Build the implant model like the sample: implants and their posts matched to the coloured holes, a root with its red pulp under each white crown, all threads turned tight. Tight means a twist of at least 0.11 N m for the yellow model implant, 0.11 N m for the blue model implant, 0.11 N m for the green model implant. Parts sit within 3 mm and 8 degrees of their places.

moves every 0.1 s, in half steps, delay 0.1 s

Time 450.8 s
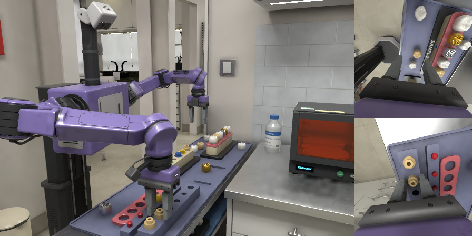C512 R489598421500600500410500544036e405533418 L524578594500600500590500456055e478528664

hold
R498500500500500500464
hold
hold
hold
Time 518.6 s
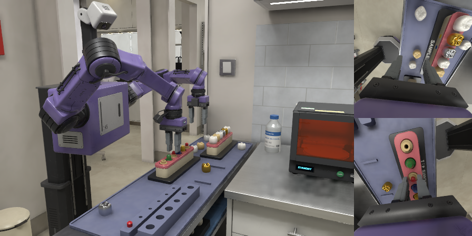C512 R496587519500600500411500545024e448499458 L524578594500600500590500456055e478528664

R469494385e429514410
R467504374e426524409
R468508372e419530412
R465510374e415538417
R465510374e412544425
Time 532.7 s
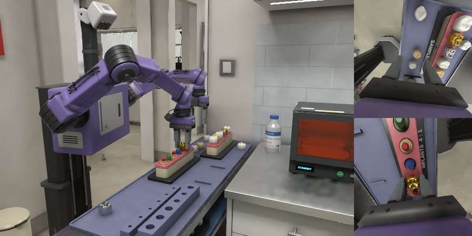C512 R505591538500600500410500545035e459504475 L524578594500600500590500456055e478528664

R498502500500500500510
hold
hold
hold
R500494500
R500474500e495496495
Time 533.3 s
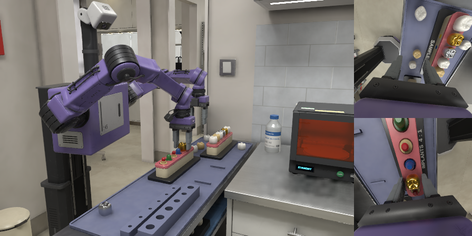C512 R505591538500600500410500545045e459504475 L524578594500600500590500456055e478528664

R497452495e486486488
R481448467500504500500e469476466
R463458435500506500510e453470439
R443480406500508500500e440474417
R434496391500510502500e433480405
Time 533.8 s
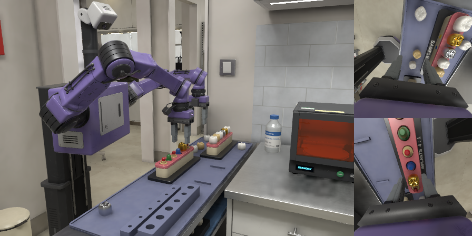C512 R501582531501600500411500546055e452499466 L524578594500600500590500456055e478529664

R430506382500512502500e426490401
R428510381500512502500e417498401
R428510381498512501500e409506403
R428510383498512501500e404516406
R428512383498512501500
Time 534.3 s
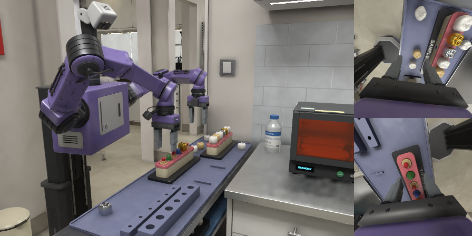C512 R488583509501600500415500553055e437498448 L524578594500600500590500456055e478529664

R428514381500510502500
R428514381500510502500
R428514383500510502500e375578415
R427516385498512501500e371622412
R427518385498512501500e368674418
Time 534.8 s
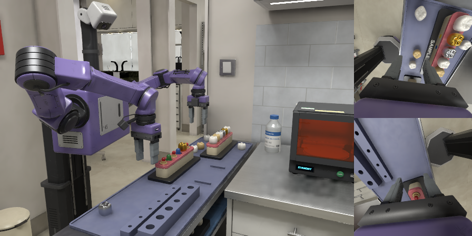C512 R473586483501600501420500560055e413507429 L524578594500600500590500456055e478529664

R428518383498512501500e372720442
R430518384498510501500e378734478
R430518382498510501500e385708517
R430520384498512501500
R434524391497512503500
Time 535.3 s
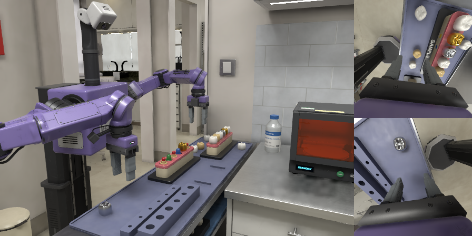C512 R456589456501600501425500566055e380559421 L524578594500600500590500456055e478529664

R444530404497510503500
R466536436497506503500e450542537
R487538468e474520520
R500528490
R502516499
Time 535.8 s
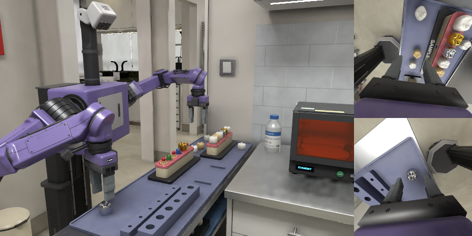C512 R448595441500600501429500570055e370570429 L524578594500600500590500456055e478528664

hold
hold
hold
hold
hold
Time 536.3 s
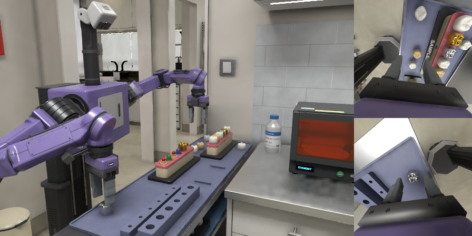C512 R448597441500600500429500571055e370570429 L524578594500600500590500456055e478528664

R501520502
R501540502500498500500
R501548502
R500540500
R500524500
hold
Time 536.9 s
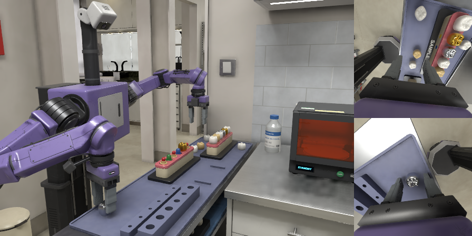C512 R448604441500600500428500570055e369574431 L524578594500600500590500456055e478528664

hold
hold
R500500500500500500460
R500500500500500500460
R500500500500500500462
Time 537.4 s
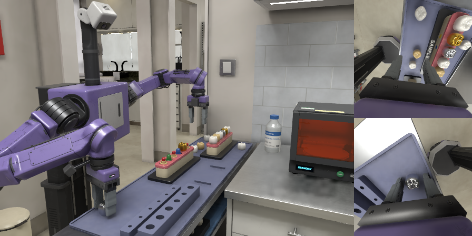C512 R448606441500600500428500570038e369575432 L524578594500600500590500456055e478528664

hold
R500498500
R500488500
R503474505
R518456529500496500500
R537446561500494500500e557432446
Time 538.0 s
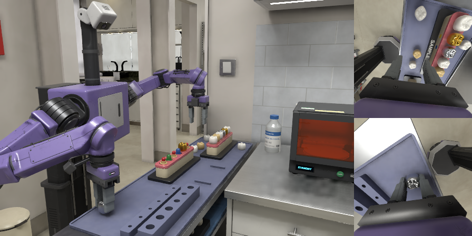C512 R449602443500600500428500570035e370572429 L524578594500600500590500456055e478528664

R554448590500490500500
R563454604500490500500
R566460609500490500500
R565462611500490498500e624304483
R567464613502488499500
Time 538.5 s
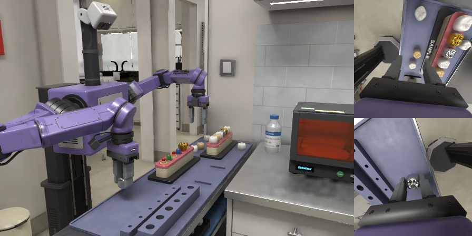C512 R462592463499600498423501564035e392539418 L524578594500600500590500456055e478529664

R568464618505488497500
R570464618504488499500
R570464616502488499500
R570466616502488499500
R570470618502488499500
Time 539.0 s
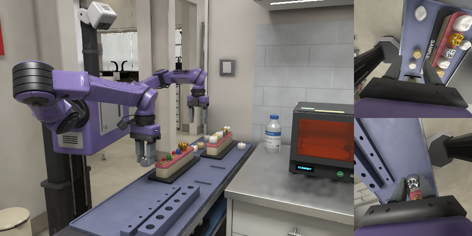C512 R475585485499600498418500558035e415513426 L524578594500600500590500456055e478529664

R570478618502488499500
R569486620502488499500e604470588
R569490620503488497500e599484591
R570492618502488499500e593494591
R567492611502488499500e582498592
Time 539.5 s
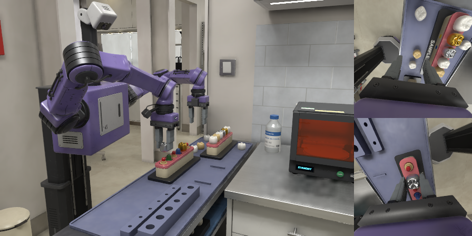C512 R490581511499600499414500550035e439502445 L524578594500600500590500456055e478529664

R561494602502490499500e570504585
R545502577502492499500
R531510551
hold
R506504508
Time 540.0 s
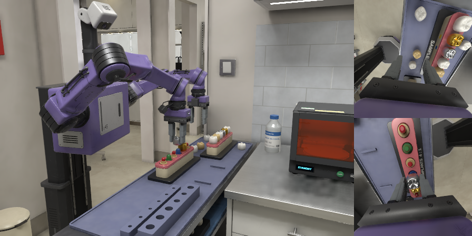C512 R500582529499600499411500545035e454503463 L524578594500600500590500456055e478528664

R502500500
hold
hold
hold
R502502499
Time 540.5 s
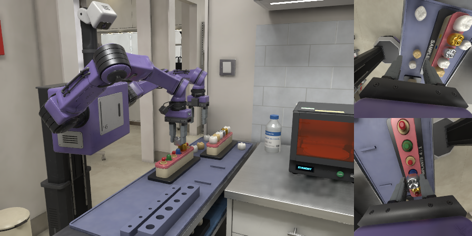C512 R501582529500600500411500545035e454503463 L524578594500600500590500456055e478528664

R500512498
R500526500
R500536500
R500538500
R500534500
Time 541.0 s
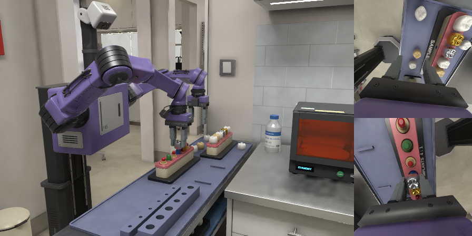C512 R501587529499600500411500545035e456505464 L524578594500600500590500456055e478528664

R500526500
hold
R500506500
hold
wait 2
R500502500500500500510
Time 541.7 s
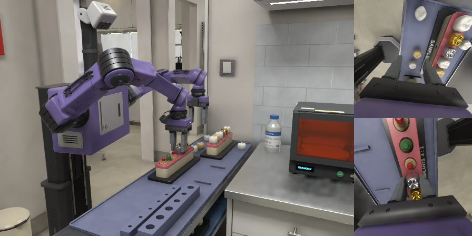C512 R501591529500600500411500545035e457506464 L524578594500600500590500456055e478528664

hold
hold
hold
R500486500e497500495 L505504512
R498460500e489490493 L515514532
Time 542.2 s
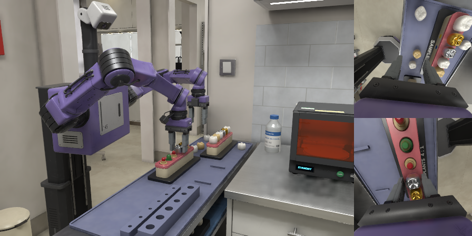C512 R501591529500600500411500545045e457506464 L524578594500600500590500456055e478528664

R490444483e473480477 L528528561
R470444453e452476451 L539538582
R452458420e434480424 L546546596
R437474398e420490406 L547546600
R430484384e410500399 L543548591
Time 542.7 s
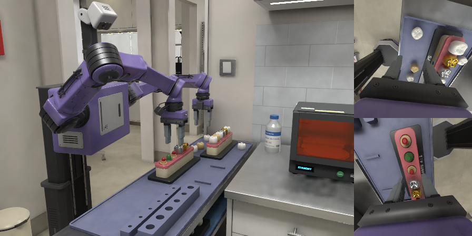C512 R496581520500600500411500545045e450503457 L532585609500600499590500456055e474535668

R427490381e401512399 L538552578
R427492381e393524401 L526554552
R428492383e387536408 L515548524
R428492381e379548414 L503534503
R427492381e373562421
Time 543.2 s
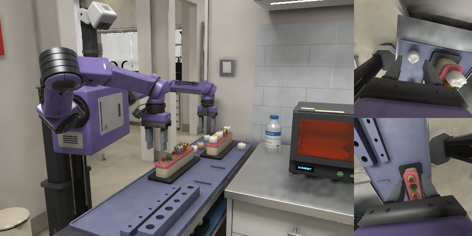C512 R480578495501600500411500545045e428506435 L538596622500600500590500456055e470540671

R425492380e369578430 L499506496
R426492383e371602439
R429492388498498501500e382626452
R433494395e397636468
R445500412e418624482
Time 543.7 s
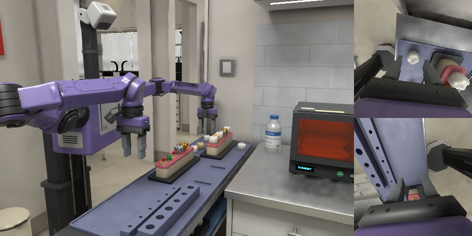C512 R465576470501600501410500545045e400525420 L538597621500600500590500456055e471540671

R462510437
R478514464
R490510483
hold
hold
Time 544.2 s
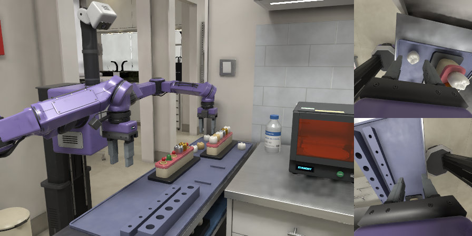C512 R458578459500600500410500544045e388544418 L538597621500600500590500456055e471540671

hold
L500502500500512500500
L500506500500524500500
L500510502500536500500
L500512500500540500500
L500514500500544500500
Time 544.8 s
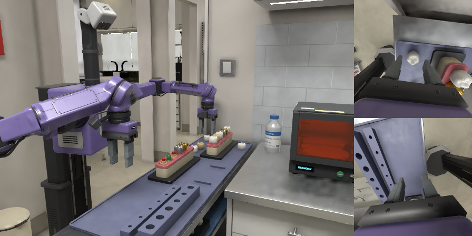C512 R458578459500600500410500544045e388544418 L538598621500600500582500443055e471540671

L500514500500544500500
L500514500500544500500
L500512500500544500500
L500512500500546500500
L500512500500544500500
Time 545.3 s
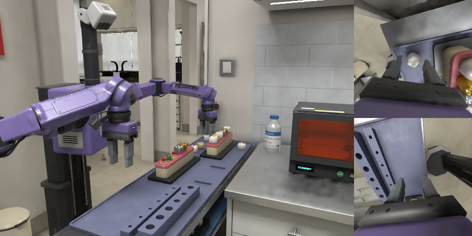C512 R458578459500600500410500544045e388544418 L538601621500600500559500419055e471541671

L500514500500542500500
L500514500500538500500
L500516500500530500500
L500516500500520500500
hold
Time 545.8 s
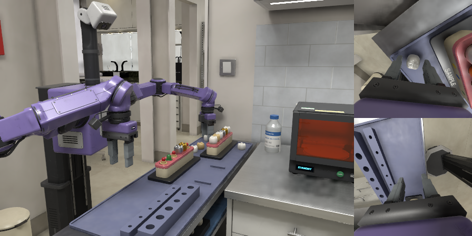C512 R458578459500600500410500544045e388544418 L538604621500600500535500406055e471541671

hold
hold
hold
L500500500500500500460
L500500500500500500460
L500500500500500500460
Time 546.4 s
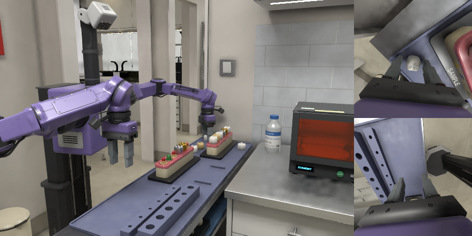C512 R458578459500600500410500544045e388544418 L538605621500600500531500405044e471541671

L500500500500500500490
L500494500500500500490
L500482500500500500490
L494466484500496500500
L482452454500488500500
L470450422500478500500
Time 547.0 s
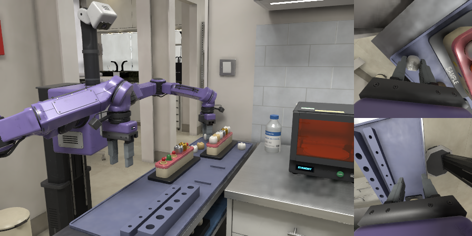C512 R458578459500600500410500544045e388544418 L538602620500600500532500405035e472540671

L461456402500472500500
L457464390500468500500
L456468386500466500500e545464462
L455470384498466500500
L455470384498466500500
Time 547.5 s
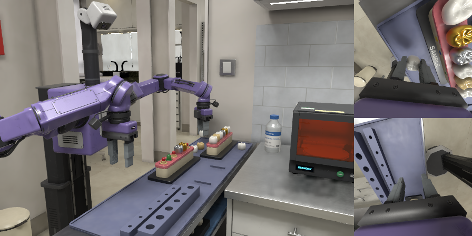C512 R458578459500600500410500544045e388544418 L529593598500600501552501415035e480533664

L455470384498466501500
L455468384500466502500
L455470384500466502500e545444425
L455470384498466500500e541446417
L455470384498466500500e536448414
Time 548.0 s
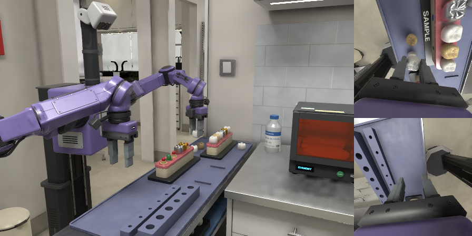C512 R458578459500600499410500544045e388544418 L520587576500600501570501429035e488522652

R500500500 L457468384498466500500e529446406
L458470389498468500500e524448405
L460476395498470500500e517454407
L467488416498476500500
L478502441498482501500
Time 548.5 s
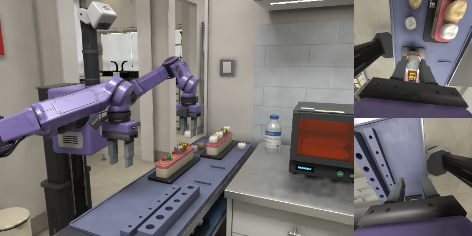C512 R458578459500600500410500544045e388544418 L510581549500600501587500450035e495510628

L488508466498490501500
hold
L501504496
hold
hold
